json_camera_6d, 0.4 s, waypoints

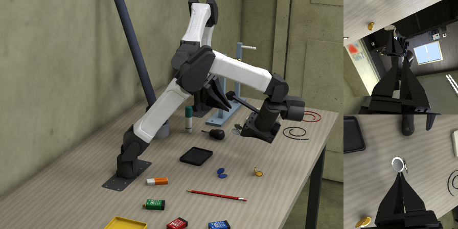R 228 60 1837, -16 57 80, 50 -66 57, 3. L 179 -22 1844, 78 50 -37, 62 -69 37, 11. Camera 1686, 0 -92 -39
{"right": {"position": [0.228, 0.060, 1.837], "rotation": [-0.853, -0.490, 0.178, 0.496, -0.657, 0.567], "gripper": 0.003}, "left": {"position": [0.179, -0.022, 1.844], "rotation": [0.073, 0.517, 0.853, 0.618, -0.694, 0.368], "gripper": 0.011}}

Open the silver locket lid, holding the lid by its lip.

{"right": {"position": [0.220, 0.070, 1.847], "rotation": [-0.994, -0.050, -0.102, -0.050, -0.612, 0.789], "gripper": 0.000}, "left": {"position": [0.155, -0.041, 1.854], "rotation": [0.251, 0.329, 0.910, 0.593, -0.795, 0.124], "gripper": 0.011}}
